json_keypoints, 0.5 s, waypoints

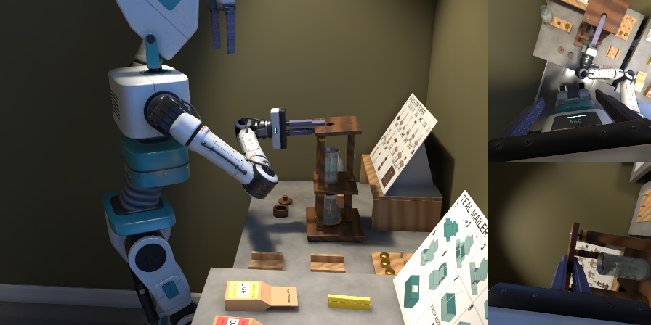R 564 -189 1095, 88 -47 5, 4 -2 -100, 12. L 301 4 1351, 0 0 -100, 0 -100 0, 128. Base. Camera -253 -1577 1555, 34 88 -34, 93 -37 -3
{"right": {"points": [458.3, -132.8, 1089.4, 563.3, -188.9, 1111.2, 564.7, -189.6, 1079.5]}, "left": {"points": [301.2, 4.1, 1471.0, 301.5, -70.1, 1351.1, 301.4, 77.9, 1350.9]}, "base": [0.0, 0.0, 0.000]}

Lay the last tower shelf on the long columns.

{"right": {"points": [459.2, -132.3, 1088.9, 564.4, -188.6, 1105.2, 565.3, -189.0, 1085.0]}, "left": {"points": [302.4, 3.9, 1470.7, 302.6, -70.2, 1350.8, 302.5, 77.8, 1350.6]}, "base": [0.2, 0.0, 0.000]}
